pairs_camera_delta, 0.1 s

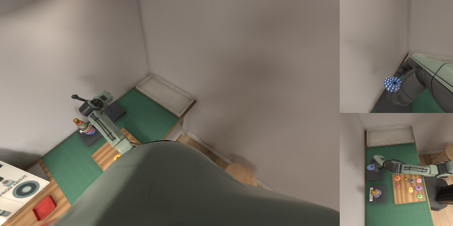R -482 -90 852, -54 16 82, 49 -74 47, 34, tips 20 17 149, 20 87 150, 8 54 76, -14 51 68. Base. Camera 900, 0 -54 -84

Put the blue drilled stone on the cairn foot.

position x=-2 y=-24 z=+10 rotation rx=+0.0 ry=-2.0 rz=-2.3 grip=-15 thumb thumb_x=+2 thumb_y=+22 thumb_z=-3 index index_x=+3 index_y=-21 index_z=-4 middle middle_x=+0 middle_y=-1 middle_z=+1 ring ring_x=+0 ring_y=-1 ring_z=+1 | base forward=+0 left=+0 turn_left=+0.0
